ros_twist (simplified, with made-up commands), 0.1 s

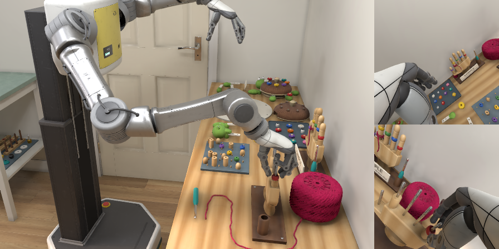R 775 -403 179, 2 1 -100, 97 24 3, 20, tips 16 33 134, 25 70 135, 7 69 135, -11 46 61. L 556 85 439, 0 0 -100, -100 0 0, 104, tips 9 10 133, 25 -112 135, 6 -113 135, -11 -113 131. Base. Camera 720 -1289 731, -20 88 -43, 98 22 0

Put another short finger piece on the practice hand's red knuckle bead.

right_twist: {linear: {x: -0.053, y: 0.000, z: 0.190}, angular: {x: 0.00, y: 0.00, z: 0.13}}
right_gripper: {position: 0.021}
right_thumb: {thumb_x: 0.000, thumb_y: 0.000, thumb_z: 0.000}
right_index: {index_x: 0.000, index_y: 0.000, index_z: 0.000}
right_middle: {middle_x: 0.000, middle_y: 0.000, middle_z: 0.000}
right_ring: {ring_x: 0.000, ring_y: -0.002, ring_z: 0.018}
left_twist: {linear: {x: 0.000, y: 0.000, z: 0.000}, angular: {x: 0.00, y: 0.00, z: 0.00}}
left_gripper: {position: 0.104}
left_thumb: {thumb_x: 0.000, thumb_y: 0.000, thumb_z: 0.000}
left_index: {index_x: 0.000, index_y: 0.000, index_z: 0.000}
left_middle: {middle_x: 0.000, middle_y: 0.000, middle_z: 0.000}
left_ring: {ring_x: 0.000, ring_y: 0.000, ring_z: 0.000}
cmd_vel: {linear: {x: 0.000, y: 0.000}, angular: {z: 0.00}}
